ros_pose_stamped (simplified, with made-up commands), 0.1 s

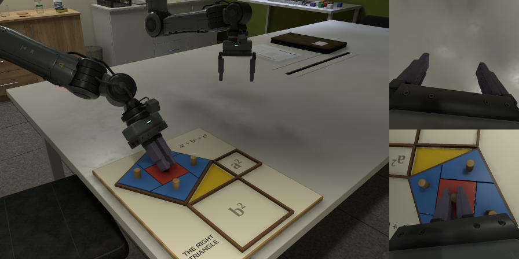R 427 -390 46, 63 -11 -77, -17 -98 0, 14. L 451 75 121, 8 -15 -99, -96 -27 -4, 94. Base. Camera 753 -960 497, -36 80 -48, 91 41 1
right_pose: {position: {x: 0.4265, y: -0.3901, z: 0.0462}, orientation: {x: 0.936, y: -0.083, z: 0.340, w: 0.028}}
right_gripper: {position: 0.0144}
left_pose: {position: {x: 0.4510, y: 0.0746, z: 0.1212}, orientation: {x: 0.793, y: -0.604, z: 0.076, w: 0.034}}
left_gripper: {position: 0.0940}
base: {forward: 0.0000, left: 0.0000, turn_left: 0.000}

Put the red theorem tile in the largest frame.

right_pose: {position: {x: 0.4265, y: -0.3901, z: 0.0452}, orientation: {x: 0.937, y: -0.083, z: 0.339, w: 0.027}}
right_gripper: {position: 0.0544}
left_pose: {position: {x: 0.4510, y: 0.0747, z: 0.1213}, orientation: {x: 0.793, y: -0.604, z: 0.076, w: 0.034}}
